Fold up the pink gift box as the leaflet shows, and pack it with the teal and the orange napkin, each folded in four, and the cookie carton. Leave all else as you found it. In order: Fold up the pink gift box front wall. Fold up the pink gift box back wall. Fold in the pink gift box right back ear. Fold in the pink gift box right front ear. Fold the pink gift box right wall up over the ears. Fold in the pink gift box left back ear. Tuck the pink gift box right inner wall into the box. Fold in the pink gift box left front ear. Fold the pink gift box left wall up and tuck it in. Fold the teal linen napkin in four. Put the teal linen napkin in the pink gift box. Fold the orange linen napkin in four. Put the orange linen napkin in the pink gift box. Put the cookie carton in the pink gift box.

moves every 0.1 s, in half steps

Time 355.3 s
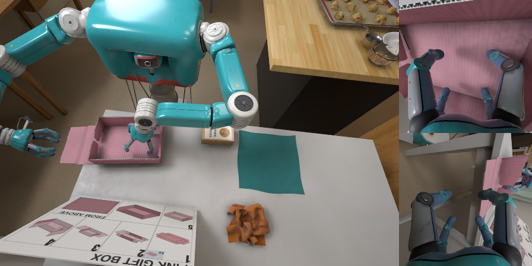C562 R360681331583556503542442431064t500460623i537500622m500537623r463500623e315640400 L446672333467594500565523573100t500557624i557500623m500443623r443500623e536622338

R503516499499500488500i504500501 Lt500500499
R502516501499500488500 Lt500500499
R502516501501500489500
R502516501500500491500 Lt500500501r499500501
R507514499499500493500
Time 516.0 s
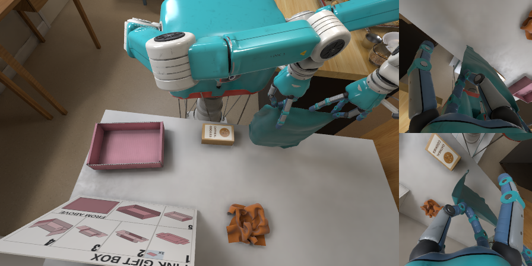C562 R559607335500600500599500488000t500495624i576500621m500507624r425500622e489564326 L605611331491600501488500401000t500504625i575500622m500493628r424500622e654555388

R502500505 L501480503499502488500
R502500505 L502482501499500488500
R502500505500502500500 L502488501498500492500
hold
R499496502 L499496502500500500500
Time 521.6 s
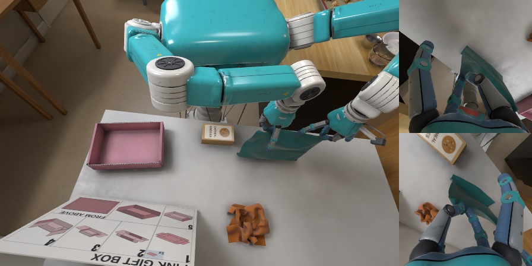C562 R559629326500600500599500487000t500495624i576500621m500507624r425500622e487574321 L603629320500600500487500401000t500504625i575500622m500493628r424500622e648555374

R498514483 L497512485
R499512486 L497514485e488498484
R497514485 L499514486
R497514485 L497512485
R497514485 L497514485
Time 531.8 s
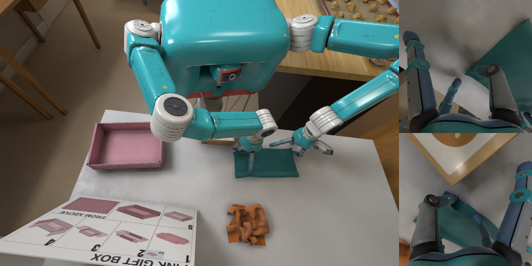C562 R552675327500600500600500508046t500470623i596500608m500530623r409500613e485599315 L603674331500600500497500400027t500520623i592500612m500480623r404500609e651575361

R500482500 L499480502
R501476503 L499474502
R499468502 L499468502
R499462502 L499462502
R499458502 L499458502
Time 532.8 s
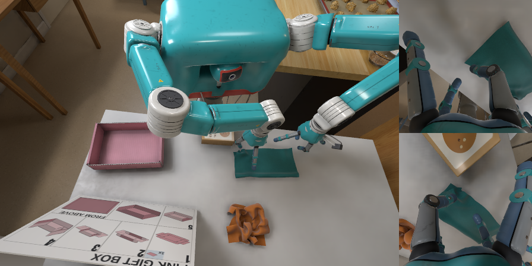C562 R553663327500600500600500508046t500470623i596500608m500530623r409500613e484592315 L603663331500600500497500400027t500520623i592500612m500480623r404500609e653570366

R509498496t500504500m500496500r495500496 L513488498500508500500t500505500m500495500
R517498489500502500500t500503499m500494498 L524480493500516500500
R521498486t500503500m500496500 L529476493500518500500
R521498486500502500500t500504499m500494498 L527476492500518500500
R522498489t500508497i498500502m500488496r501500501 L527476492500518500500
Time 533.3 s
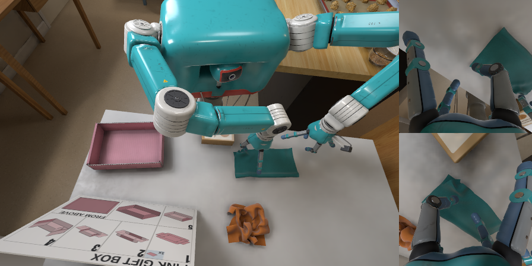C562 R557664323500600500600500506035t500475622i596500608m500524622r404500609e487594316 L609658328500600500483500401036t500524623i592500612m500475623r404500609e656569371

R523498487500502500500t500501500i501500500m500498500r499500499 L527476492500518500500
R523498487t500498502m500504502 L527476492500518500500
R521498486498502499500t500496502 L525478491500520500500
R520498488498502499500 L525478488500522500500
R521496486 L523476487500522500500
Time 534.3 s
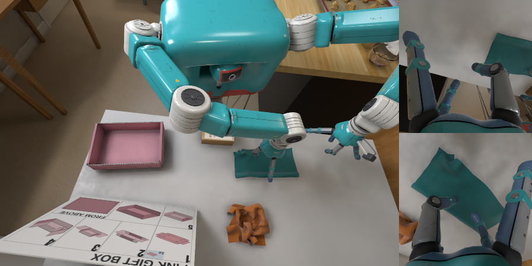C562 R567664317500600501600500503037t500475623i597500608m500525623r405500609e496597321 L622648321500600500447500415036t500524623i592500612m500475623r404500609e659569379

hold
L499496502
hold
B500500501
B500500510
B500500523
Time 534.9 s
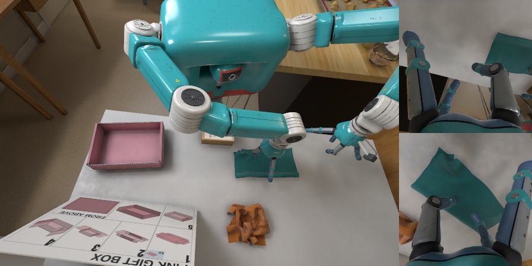C562 R567664317500600500600500504037t500475623i597500608m500525623r405500609e497597321 L622648321500600500446500416036t500525623i592500612m500475623r404500609e659569380

B500500530
R502496505 B500502523
hold
R498498499
hold
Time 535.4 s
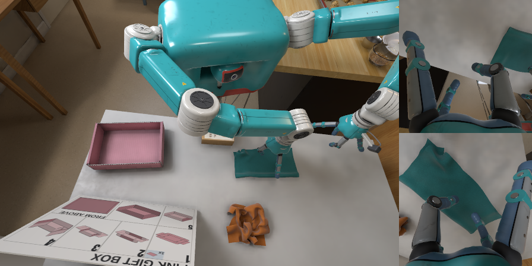C562 R572664320500600500599500510037t500475623i597500608m500525623r405500609e502597319 L627648328500600500452500412036t500525623i592500612m500475623r404500609e660569388

hold
hold
R498504495500502500500 B500500500
R498510492500504500500
R499512490500506500500
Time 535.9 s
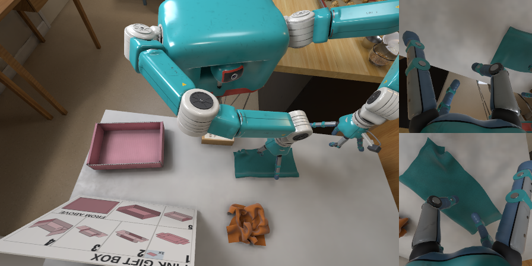C562 R572666319500600501600500509037t500475623i597500608m500525623r405500609e501598319 L627648328500600500452500412036t500525623i592500612m500475623r404500609e660569388

R498512487
R498512487498504499500
R497510489498506499500
R499510490500506500500
R498510492500504500500
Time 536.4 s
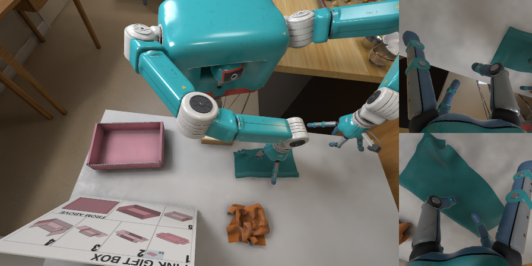C562 R571670316500600500600500504037t500475623i597500608m500525623r405500609e501601319 L627648328500600500452500412036t500525623i592500612m500475623r404500609e660569388

R498510495
R497508496500502500500
R498506499
R500506500
R500506500
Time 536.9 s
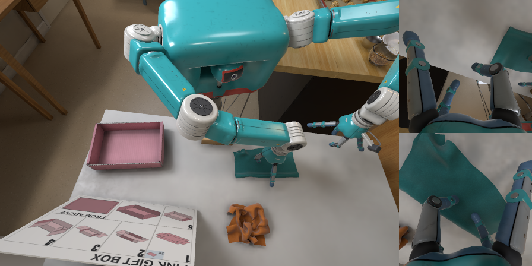C562 R571673315500600500600500502037t500475623i597500608m500525623r405500609e501603319 L627648328500600500452500412036t500525623i592500612m500475623r404500609e660569388

R500506500
R500504500
R500504500
hold
hold
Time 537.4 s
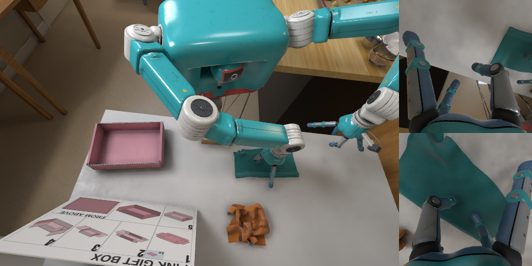C562 R571675314500600500600500502037t500475623i597500608m500525623r405500609e501604319 L627648328500600500452500412036t500525623i592500612m500475623r404500609e660569388

hold
hold
hold
R499500502
R499502502
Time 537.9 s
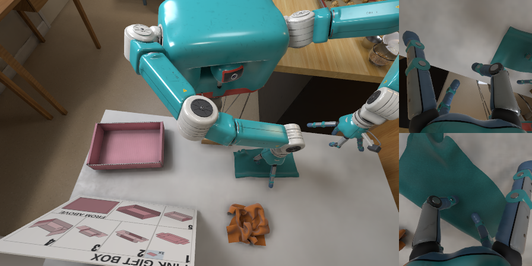C562 R571675314500600500600500502037t500475623i597500608m500525623r405500609e501604319 L627648328500600500452500412036t500525623i592500612m500475623r404500609e660569388

R499504502
R499504502
R499506502
hold
hold
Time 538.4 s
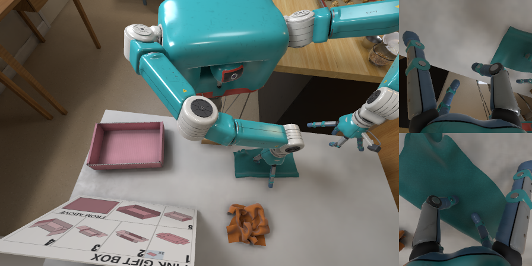C562 R571676314500600500600500502037t500475623i597500608m500525623r405500609e502605319 L627648328500600500452500412036t500525623i592500612m500475623r404500609e660569388

R499504502
hold
Rt500499501m500501501
hold
Rm500502501
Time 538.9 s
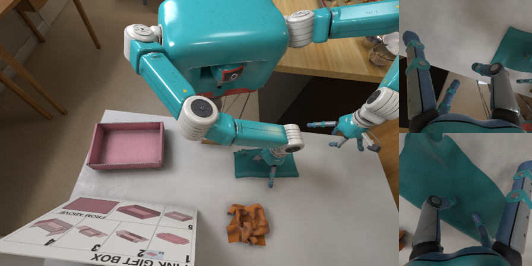C562 R571676314500600500600500502037t500474623i597500608m500525623r405500609e502605319 L627648328500600500452500412036t500525623i592500612m500475623r404500609e660569388

Rt500503500m500497500
Rt500505500m500495500
hold
Rt500504500m500496500
R499502502t500504500m500496500
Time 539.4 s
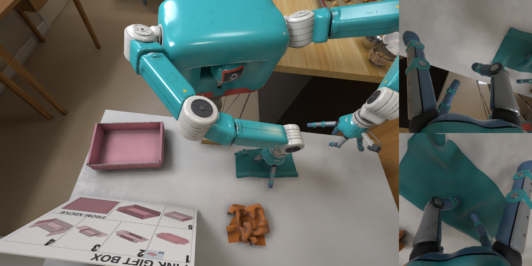C562 R571676314500600500600500502028t500479623i597500608m500521623r405500609e502605319 L627648328500600500452500412036t500525623i592500612m500475623r404500609e660569388

Rt500504500m500496500
R499504502t500504501m500496501
Rt500504501m500496501
Rt500504501m500496501
Rt500504500m500495500
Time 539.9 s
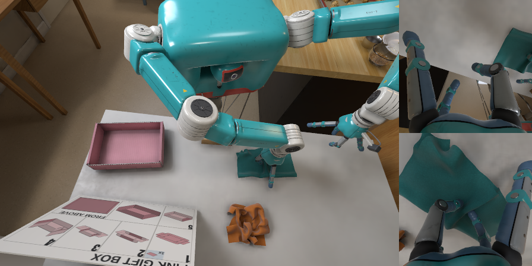C562 R571676314500600500600500502016t500486623i597500608m500515623r405500609e502605319 L627648328500600500452500412036t500525623i592500612m500475623r404500609e660569388

Rt500505500m500495500
R499504502t500504500m500495500
Rt500504500m500496500
Rt500499500m500495500
Rt500505497i499500501m500492496r500500499
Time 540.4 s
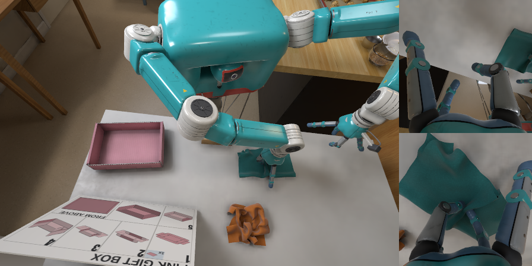C562 R571675314501600500600499502008t500489623i597500608m500511624r405500609e502605319 L627648328500600500452500412036t500525623i592500612m500475623r404500609e660569388

Rt500511494i497500503m500485491r502500502
Rt500515492i494500505m500480487r505500504
Ri494500505m500481488r506500504
Ri494500505m500484490r506500504
Ri495500504r506500504
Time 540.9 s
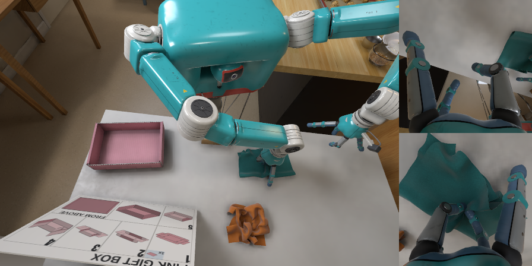C562 R571676314500600500600500502000t500494621i590500614m500507621r413500615e502605319 L627648328500600500452500412036t500525623i592500612m500475623r404500609e660569388

R500498500i495500504r506500504
R499494502r506500503
R499492502i497500502r506500503
R500488500r506500503
R502484501r505500503
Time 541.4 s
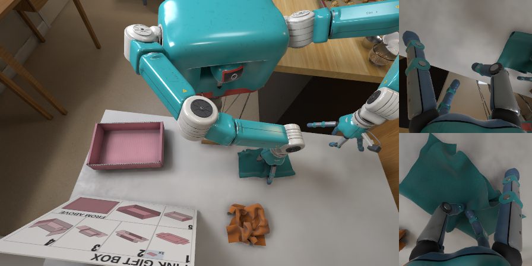C562 R571675314500600500600500503000t500494622i585500618m500507621r421500620e501605319 L627648328500600500452500412036t500525623i592500612m500475623r404500609e660569388

R500484500i499500501r504500502
R499484502i498500501
R499480502i499500501r502500501
R499474502
R497470501i502500498
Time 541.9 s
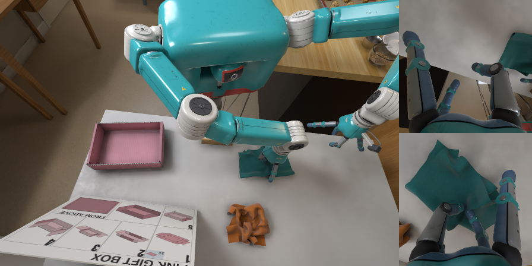C562 R571670314500600500600500503000t500494622i582500619m500507621r425500622e501602319 L627648328500600500452500412036t500525623i592500612m500475623r404500609e660569388

R497468501
R497470501
R496470503
R496470503
R499470502
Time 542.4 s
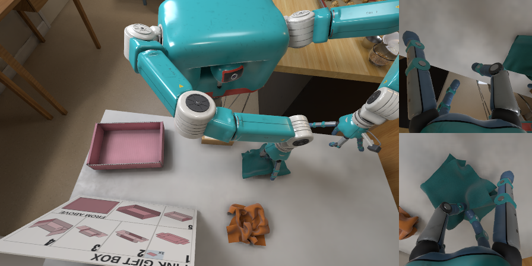C562 R570663314500600500600500502000t500494622i580500620m500507621r425500622e499598318 L627648328500600500452500412036t500525623i592500612m500475623r404500609e660569388

R499470502
R499472502
R497482501
R499490502
hold
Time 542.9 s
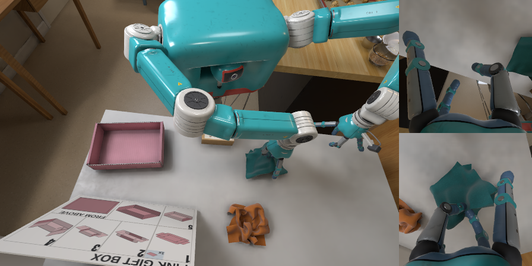C562 R570658314500600500600500503000t500494622i580500620m500507621r425500622e499595317 L627648328500600500452500412036t500525623i592500612m500475623r404500609e660569388

hold
hold
R497484501500502500500
R493470501500504500500
R491462500500504500500e490472497
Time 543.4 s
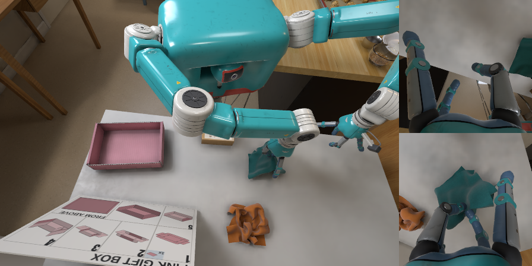C562 R569655314500600500600500501000t500494622i580500620m500507621r425500622e498594317 L627648328500600500452500412036t500525623i592500612m500475623r404500609e660569388

R491464500500504500500
R493464501499504502500
R492464502500506500500
R490464501500506500500
R487466500500506500500
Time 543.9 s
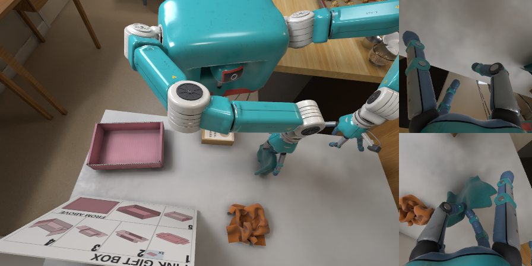C562 R567646314500600500600500496000t500494622i580500620m500507621r425500622e496588316 L627648328500600500452500412036t500525623i592500612m500475623r404500609e660569388

R481468501500510500500
R477470501500516500500
R473472499500518500500
R470472500500518500500
R470472502500518500500
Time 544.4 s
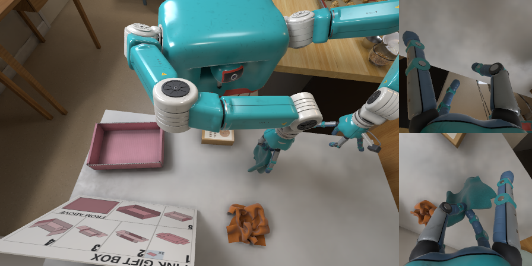C562 R560639314500600500598500481000t500494622i580500620m500507621r425500622e489583314 L627648328500600500452500412036t500525623i592500612m500475623r404500609e660569388

R470472502500518500500
R470474502500518500500
R469474499500518500500
R468476501502520501500e471478496
R465478502502520501500
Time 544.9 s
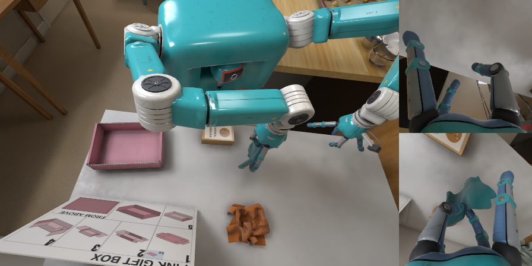C562 R552633314500600500593500464000t500494622i580500620m500507621r425500622e481578312 L627648328500600500452500412036t500525623i592500612m500475623r404500609e660569388

R462480502500520500500
R458484502500522500500
R455486503500522500500
R455490503499522502500
R455490503499524502500
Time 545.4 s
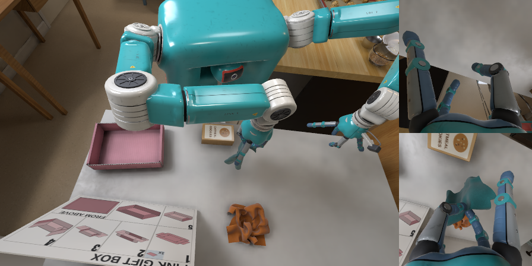C562 R540630314500600500584500446000t500494622i580500620m500507621r425500622e470575310 L627648328500600500452500412036t500525623i592500612m500475623r404500609e660569388

R452490504502524501500
R452490504502524501500
R453490502500522500500
R455490503500522500500e454482505
R454490505500524500500e453482507
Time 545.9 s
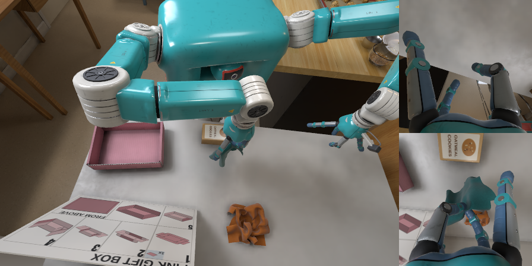C562 R528629315500600500570500429000t500494622i580500620m500507621r425500622e457572310 L627648328500600500452500412036t500525623i592500612m500475623r404500609e660569388

R452488504500524500500
R452488504500522500500
R453490502500522500500
R455490503500524500500
R454490505502524501500
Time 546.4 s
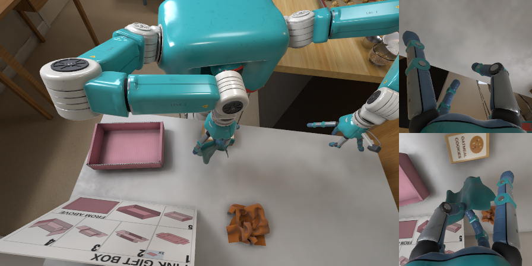C562 R515627315500600500553500415000t500494622i580500620m500507621r425500622e445569312 L627648328500600500452500412036t500525623i592500612m500475623r404500609e660569388

R452490504499522502500
R453490502499522502500
R457490504500522500500
R473492504500514500500
hold
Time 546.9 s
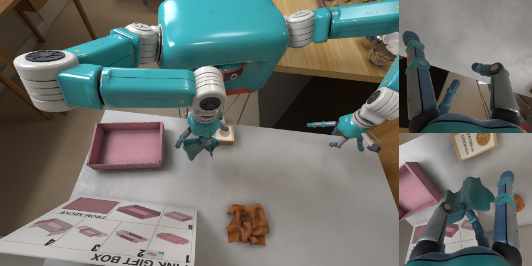C562 R505625316500600500538500408000t500494622i580500620m500507621r425500622e434568315 L627648328500600500452500412036t500525623i592500612m500475623r404500609e660569388

hold
hold
hold
hold
hold
